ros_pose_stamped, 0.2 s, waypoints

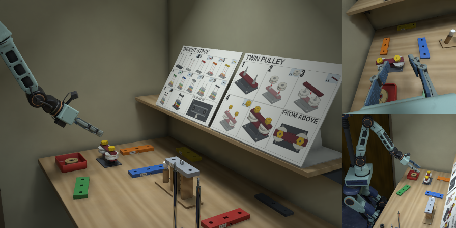R 555 7 182, 78 -13 -61, -16 -99 -1, 60. Camera -325 -1220 628, 72 65 -25, 67 -74 0
pose: {position: {x: 0.5548, y: 0.0070, z: 0.1816}, orientation: {x: 0.895, y: -0.075, z: 0.439, w: 0.034}}
gripper: {position: 0.0602}

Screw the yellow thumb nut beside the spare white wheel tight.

finished: true
